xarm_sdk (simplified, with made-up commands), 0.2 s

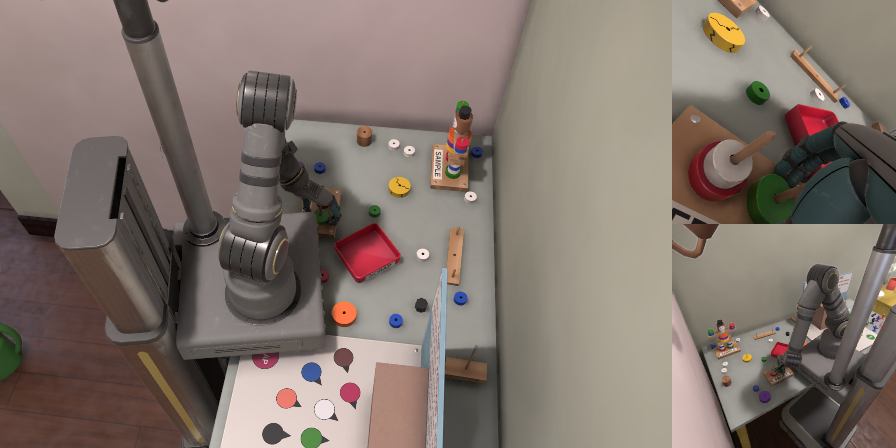R 188 231 789, 0 -3 -100, 89 -45 1, 47, tips 12 9 105, 18 68 105, 3 68 105. Base. Camera 163 -596 1961, 4 56 -83, 100 -8 -1
arm.set_servo_cartesian([187.6, 231.1, 789.4, 179.4, 1.6, 63.1])
arm.set_gripper_position(491)
arm.move_thumb(12.5, 8.6, 104.7)
arm.move_index(17.7, 67.8, 105.3)
arm.move_middle(3.1, 67.7, 105.3)
base.move(0.0, 0.0, 0.0)

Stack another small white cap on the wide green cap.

arm.set_gripper_position(480)
arm.move_thumb(12.7, 10.0, 104.6)
arm.move_index(17.6, 68.2, 105.3)
arm.move_middle(3.1, 68.0, 105.2)
base.move(-0.1, 0.0, 0.0)
